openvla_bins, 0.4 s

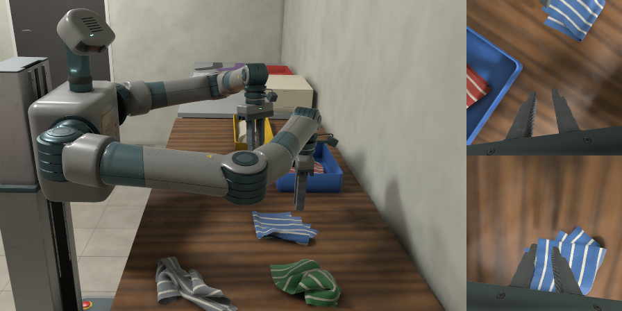R 196 142 1318, -2 93 38, -1 38 -93, 28. L 75 -8 1470, 2 97 24, -71 19 -68, 30. Base. Camera 676, 2 -93 -37

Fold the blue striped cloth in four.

128 133 130 128 128 128 46 128 128 128 128 128 128 59 128 128 128
